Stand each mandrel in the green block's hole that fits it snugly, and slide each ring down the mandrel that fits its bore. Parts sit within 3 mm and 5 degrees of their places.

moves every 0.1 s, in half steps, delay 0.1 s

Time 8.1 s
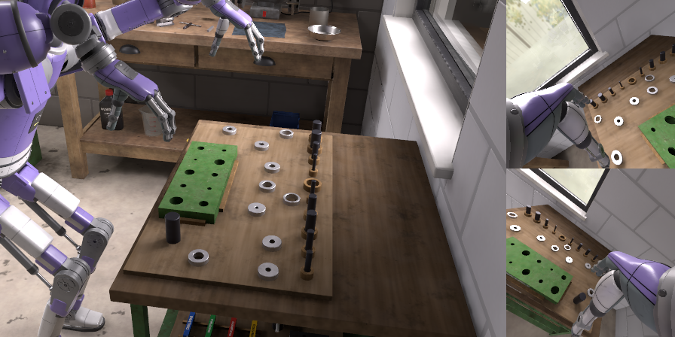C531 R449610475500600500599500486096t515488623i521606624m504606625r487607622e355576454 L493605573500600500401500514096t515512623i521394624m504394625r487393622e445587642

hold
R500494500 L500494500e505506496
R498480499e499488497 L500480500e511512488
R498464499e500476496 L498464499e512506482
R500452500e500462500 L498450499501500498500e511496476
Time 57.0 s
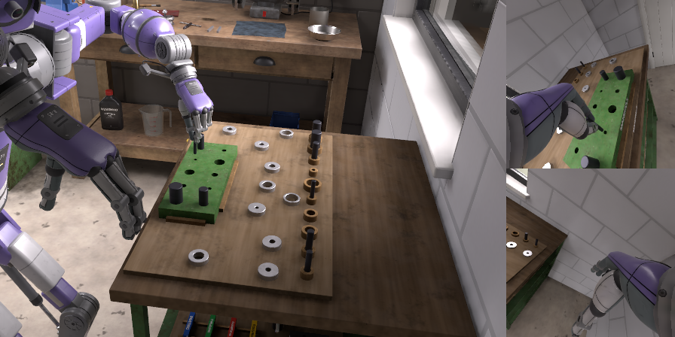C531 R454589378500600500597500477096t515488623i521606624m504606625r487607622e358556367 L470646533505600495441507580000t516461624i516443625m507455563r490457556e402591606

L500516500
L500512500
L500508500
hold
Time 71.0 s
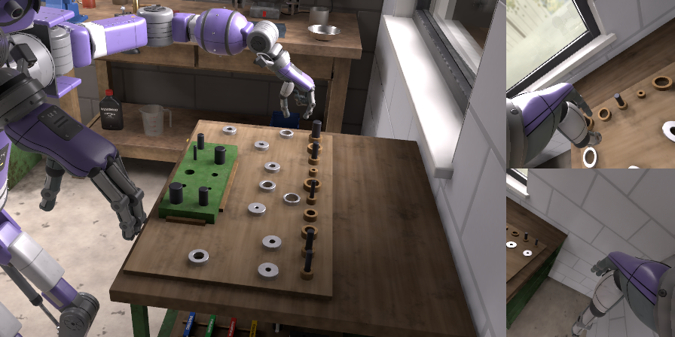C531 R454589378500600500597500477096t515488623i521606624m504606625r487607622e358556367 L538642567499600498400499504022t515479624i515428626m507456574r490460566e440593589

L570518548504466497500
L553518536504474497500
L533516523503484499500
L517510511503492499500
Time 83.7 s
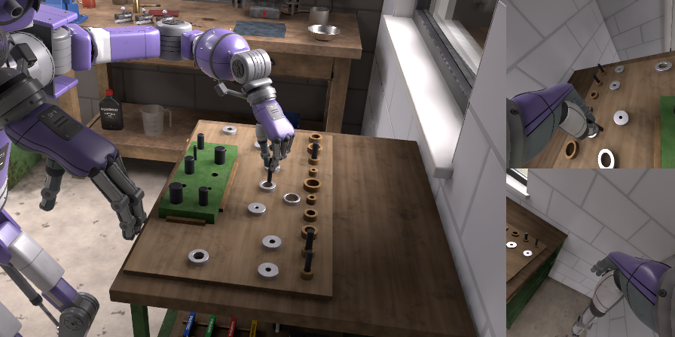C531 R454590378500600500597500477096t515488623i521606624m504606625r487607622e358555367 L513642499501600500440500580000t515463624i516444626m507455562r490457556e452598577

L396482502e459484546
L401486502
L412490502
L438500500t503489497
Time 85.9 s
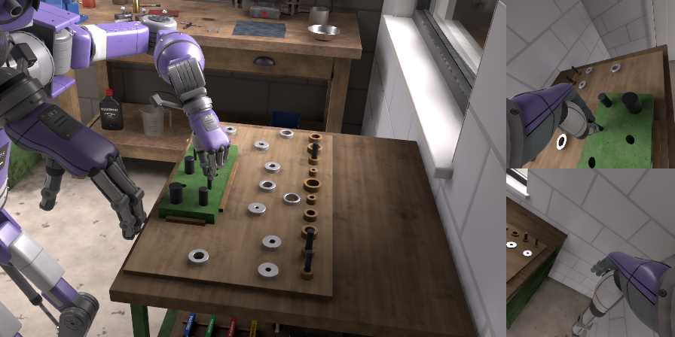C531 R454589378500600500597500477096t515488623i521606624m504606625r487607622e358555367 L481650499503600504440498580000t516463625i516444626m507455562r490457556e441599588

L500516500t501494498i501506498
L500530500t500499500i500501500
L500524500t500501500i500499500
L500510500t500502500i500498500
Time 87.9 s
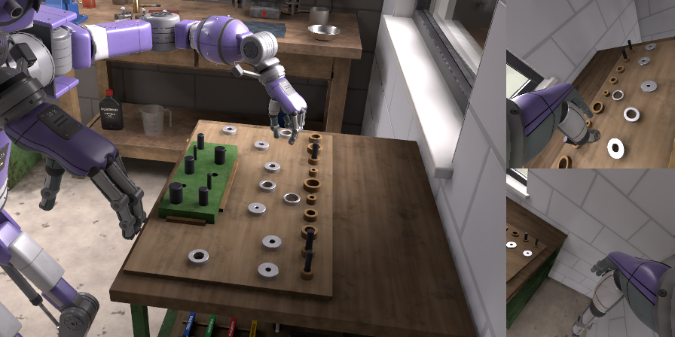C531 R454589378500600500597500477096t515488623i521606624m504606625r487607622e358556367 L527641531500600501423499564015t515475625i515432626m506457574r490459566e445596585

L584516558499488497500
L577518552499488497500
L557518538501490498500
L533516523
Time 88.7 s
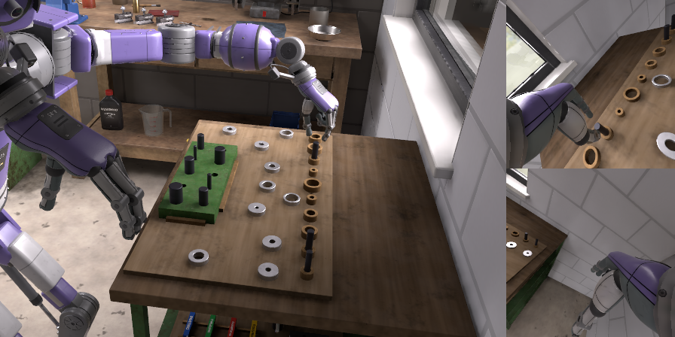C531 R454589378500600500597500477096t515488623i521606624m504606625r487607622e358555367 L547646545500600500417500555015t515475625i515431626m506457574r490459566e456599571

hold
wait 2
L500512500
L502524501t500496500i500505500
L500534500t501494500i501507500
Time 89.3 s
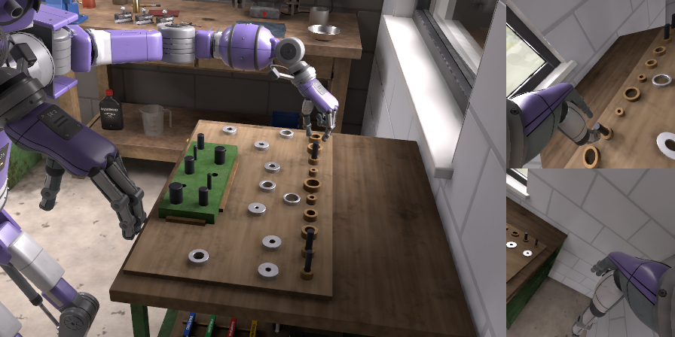C531 R454589378500600500597500477096t515488623i521606624m504606625r487607622e358555367 L547647545500600500417500555015t515475625i515431626m506457574r490459566e456599571

L501538498t501494500i501508500
L500534500t500494500i501508500
L500522500t500495500i501507500
L500510500i500503499
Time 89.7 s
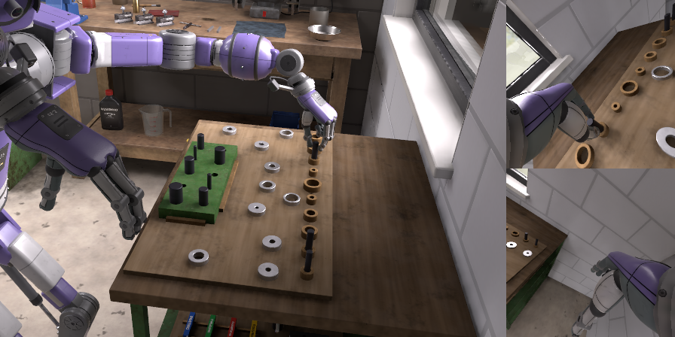C531 R454589378500600500597500477096t515488623i521606624m504606625r487607622e358556367 L548654545500600500417500555006t515469625i516439626m506457574r490459566e456603570

Lt501494498i501508497r500500499
Lt501489496i502513495m500500497r500500497
Lt502485494i503516494
Lm500500497r500500497
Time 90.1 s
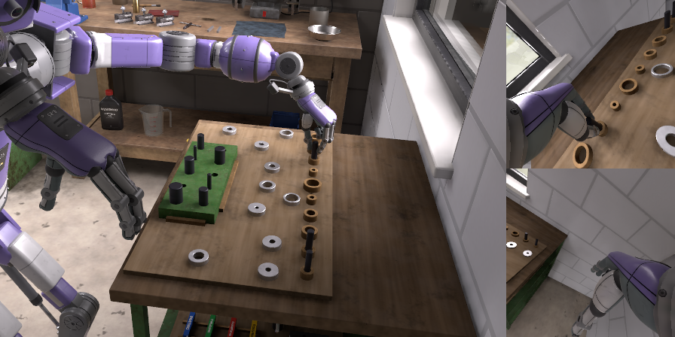C531 R454589378500600500597500477096t515488623i521606624m504606625r487607622e358555367 L548656545500600500417500555004t515468625i516441626m506457574r490459565e456603570

Lt501485495m500500497r500500497
Li502516494m500500497
L500496500m500500497r500500497
L500492500
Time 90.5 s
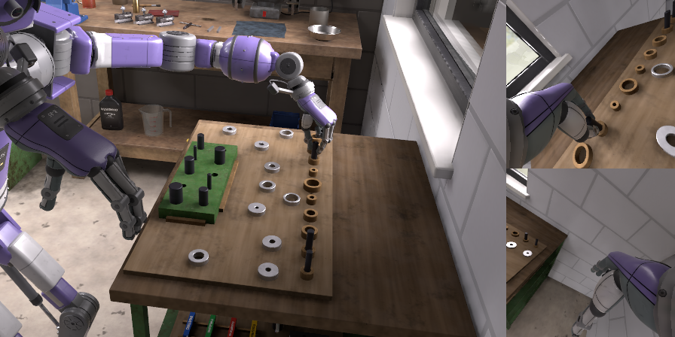C531 R454589378500600500597500477096t515488623i521606624m504606625r487607622e358555367 L548656545500600500417500555003t515467624i517442626m506456569r490459561e456603570

L500482500t502485495m500500497r500499497e501484503
L498472499
L485458494500502500500
L468450487500504500500m500500497r500499498
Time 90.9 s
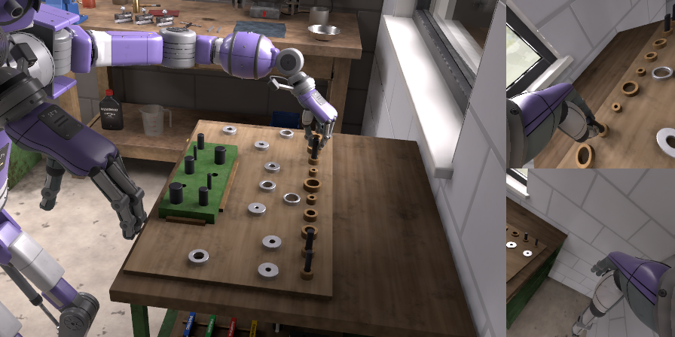C531 R454589378500600500597500477096t515488623i521606624m504606625r487607622e358555367 L547651545500600500417500555003t515467624i517442626m506456566r490458558e455600572

L446450474500508500500
L422460464499512502500
L411470458499514502500t503485496m500499499r500499499
L410478457499514502500
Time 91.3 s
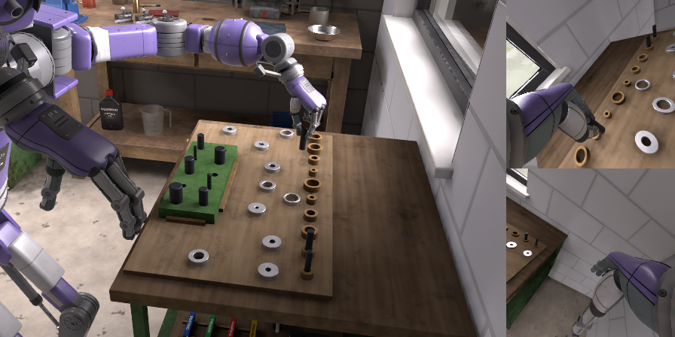C531 R454589378500600500597500477096t515488623i521606624m504606625r487607622e358555367 L536643540501600500420500560003t515467624i517442626m506456563r490458556e449597581

L408482456499516502500
L408486456499516502500
L408490456499514502500e463488530
L406492455499514502500
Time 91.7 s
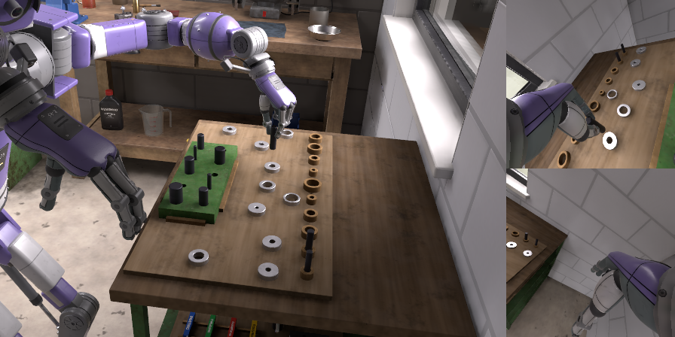C531 R454589378500600500597500477096t515488623i521606624m504606625r487607622e358555367 L516638530501600500427500568003t516467625i517442626m506455563r490457556e439596590

L406492455499516502500
L405498457499516502500
L413500459499514502500
L425502463499512502500
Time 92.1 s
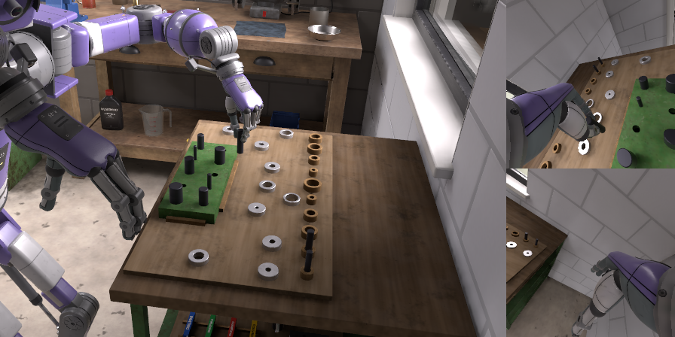C531 R454589378500600500597500477096t515488623i521606624m504606625r487607622e358555367 L494637520501600500436501576003t516467625i517442626m506455563r490457556e430594596

L446506474499510502500
L469508485
L486506492
L495502497501502503500
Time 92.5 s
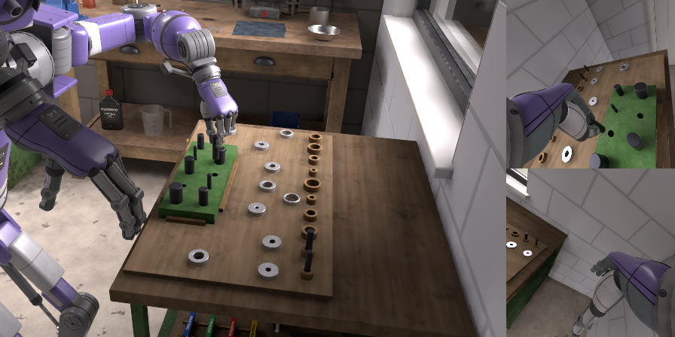C531 R454589378500600500597500477096t515488623i521606624m504606625r487607622e358555367 L483638515501600500440501580003t516467625i517442626m506455563r490457556e429594597

hold
hold
hold
hold
hold
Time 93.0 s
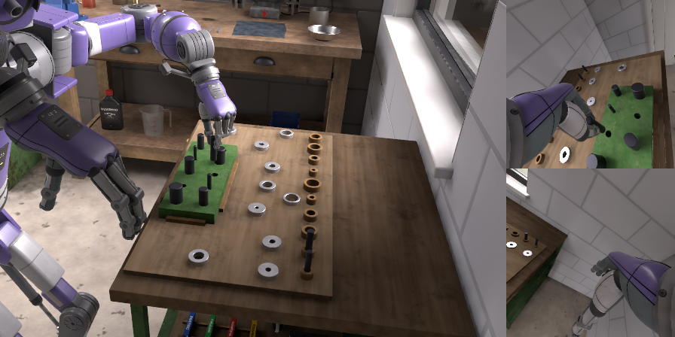C531 R454589378500600500597500477096t515488623i521606624m504606625r487607622e358555367 L483638515500600500440500580003t516467625i517442626m506455563r490457556e429594597

L503522499
L504544500
L503546499
L502538501
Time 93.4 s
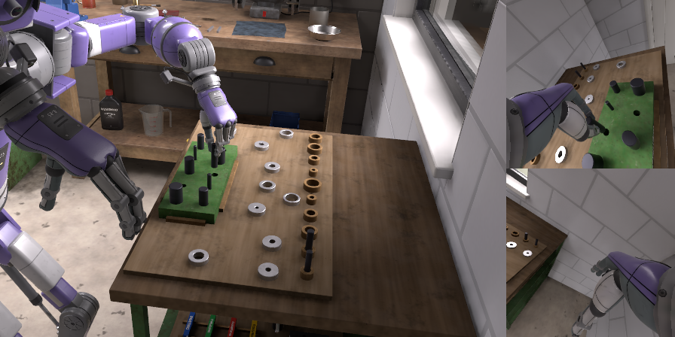C531 R454589378500600500597500477096t515488623i521606624m504606625r487607622e358555367 L484645515500600500441500580003t516467625i517442626m506455563r490457556e429596597

L500528500
L500518500
hold
L500502500
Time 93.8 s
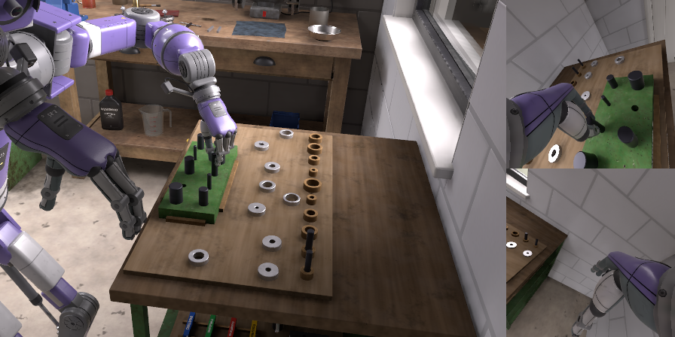C531 R454589378500600500597500477096t515488623i521606624m504606625r487607622e358555367 L484650515500600500440500580003t516467625i517442626m506455563r490457556e429597597

hold
hold
L500516500t501492498i500508498
L500528500t501500500i500501500
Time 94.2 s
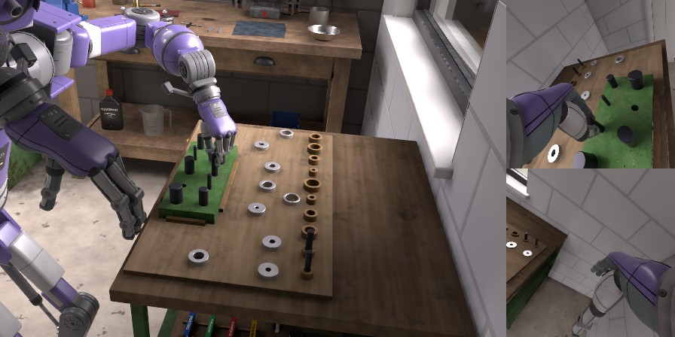C531 R454589378500600500597500477096t515488623i521606624m504606625r487607622e358555367 L484651515500600500440500580004t516467625i517441626m506455563r490457556e429597597

L500524500t500501500i500499500
L500510500t500502500i501499500
L500502500t499502500i500498500
L500498500t500502500i500497500
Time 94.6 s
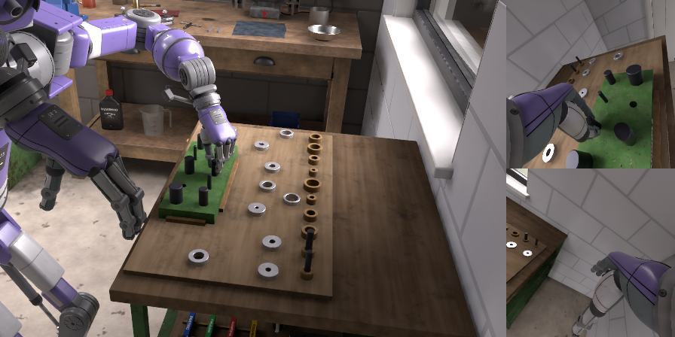C531 R454589378500600500597500477096t515488623i521606624m504606625r487607622e358555367 L484654515500600500440500580007t516469625i517440626m506455563r490457556e430598596

L500486500t499506499i499493499m500501504r500502504
L501466498t499504499r500503506
L509440489t499503500m500501508r500503507e512480495
L518422476i499499500r500501506
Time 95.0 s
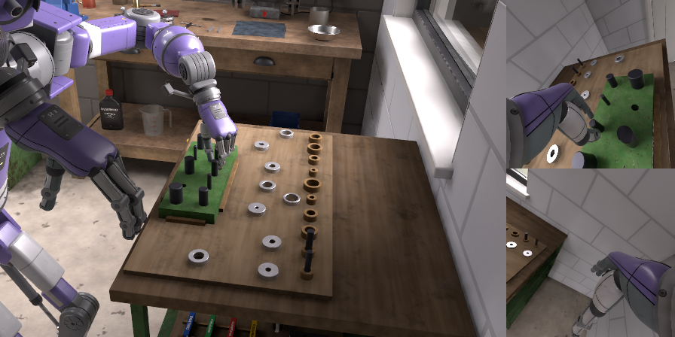C531 R454589378500600500597500477096t515488623i521606624m504606625r487607622e358555367 L484649514500600500440500580014t515474624i516433625m506456566r490459560e430597597

L535426458i499500500m500499504r500500504
L549444440m500500502r500500503
L559464427m500500502
L562480420m500500502r500500501
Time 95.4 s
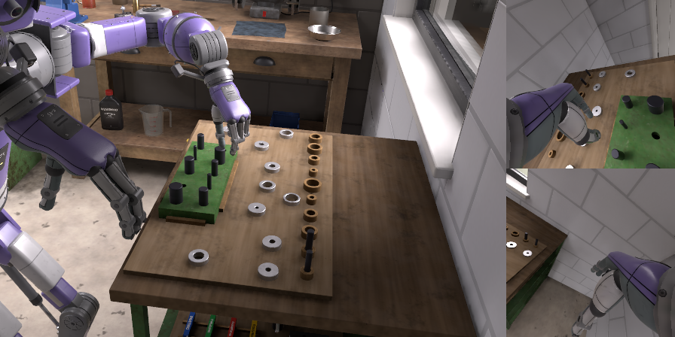C531 R454589378500600500597500477096t515488623i521606624m504606625r487607622e358555367 L494634502499600500441499580015t515474625i515432625m506457572r490460566e444594586

L564490417m500500502
L565500419
L566510418e555500416
L565516419e547500414
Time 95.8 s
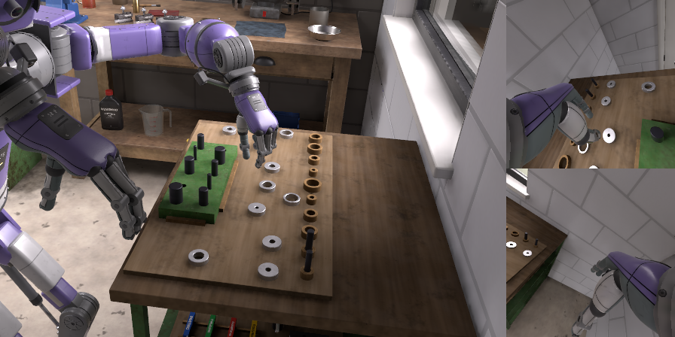C531 R454589378500600500597500477096t515488623i521606624m504606625r487607622e358555367 L507633486499600500441499580015t515474625i515432625m506457574r490460566e455594572

L565520419e544504408
L566524418
L565528419
L564528421
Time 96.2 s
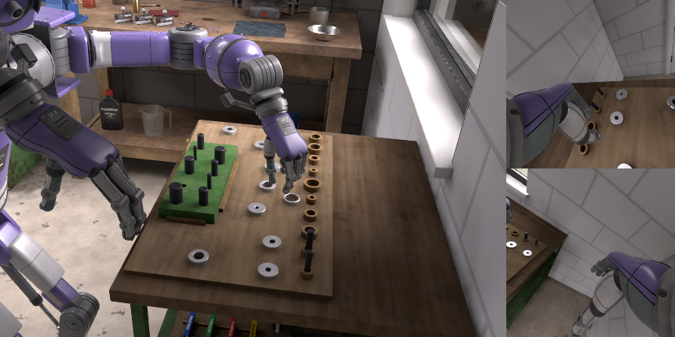C531 R454589378500600500597500477096t515488623i521606624m504606625r487607622e358556367 L522638466498600501441499580015t515474625i515432625m506457574r490460566e467596546

L558532429
L550534439
L537528459
L522520476
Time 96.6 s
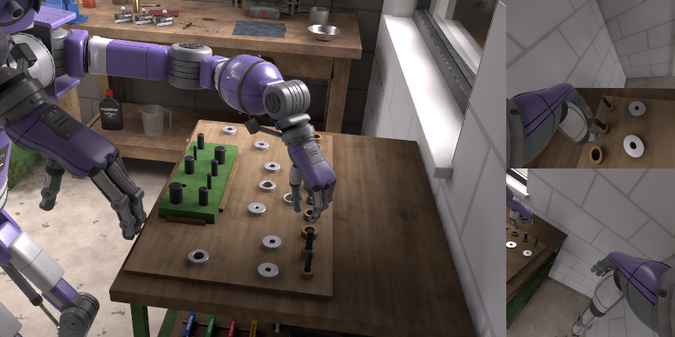C531 R454589378500600500597500477096t515488623i521606624m504606625r487607622e358556367 L532644454498600500441499581015t515474625i515432625m506457574r490460566e468598529

L512512491
L504506497
hold
hold
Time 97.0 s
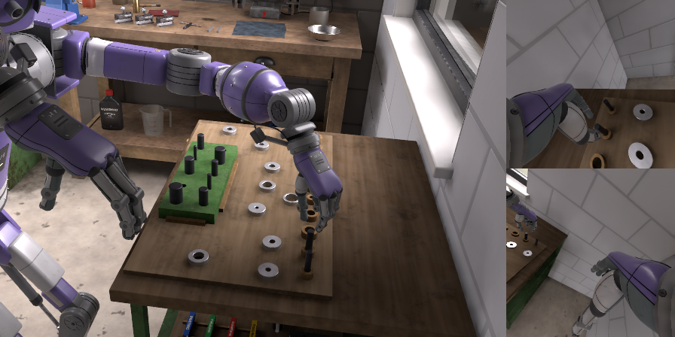C531 R454589378500600500597500477096t515488623i521606624m504606625r487607622e358556367 L534646451499600500440499580015t515474625i515432625m506457574r490460566e468599523

hold
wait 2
L502512501
L502524501t500496500i500503500
L502534501t500494500i500505500
